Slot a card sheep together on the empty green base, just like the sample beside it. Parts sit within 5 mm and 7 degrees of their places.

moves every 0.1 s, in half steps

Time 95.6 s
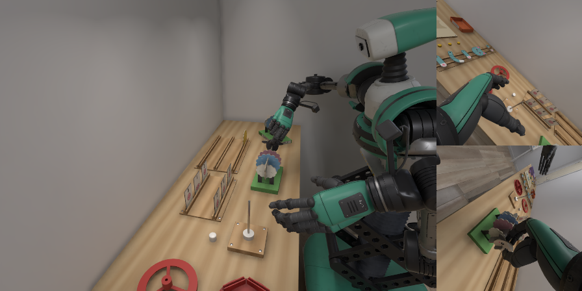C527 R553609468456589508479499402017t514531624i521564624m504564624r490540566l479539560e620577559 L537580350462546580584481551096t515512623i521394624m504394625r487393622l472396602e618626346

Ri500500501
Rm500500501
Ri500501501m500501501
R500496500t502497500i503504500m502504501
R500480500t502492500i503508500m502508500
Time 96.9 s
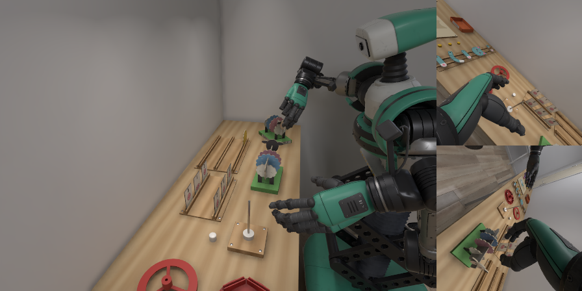C527 R560584454456589509479499402036t515521624i524572626m506572625r490540566l479539560e605566552 L537580350462546580584481551096t515512623i521394624m504394625r487393622l472396602e618626346

R517480465
R510490481
hold
hold
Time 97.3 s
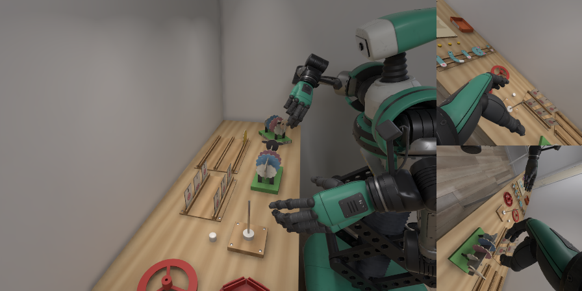C527 R561582450456589509479499402036t515521624i524572626m506572625r490540566l479539560e601564548 L537580350462546580584481551096t515512623i521394624m504394625r487393622l472396602e618626346

hold
hold
R500498500
hold
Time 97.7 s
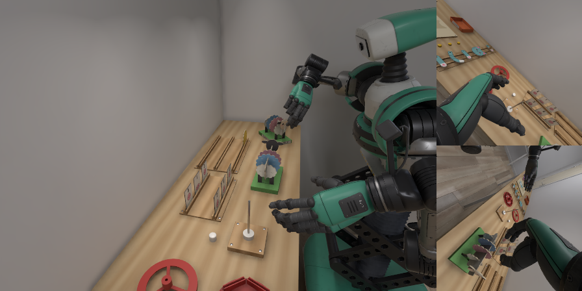C527 R561582450456589509479499402036t515521624i524572626m506572625r490540566l479539560e601564548 L537580350462546580584481551096t515512623i521394624m504394625r487393622l472396602e618626346

hold
hold
hold
hold
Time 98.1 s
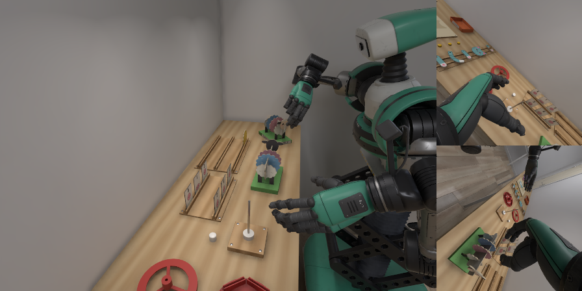C527 R561582450456589509479499402036t515521624i524572626m506572625r490540566l479539560e601564548 L537580350462546580584481551096t515512623i521394624m504394625r487393622l472396602e618626346

done
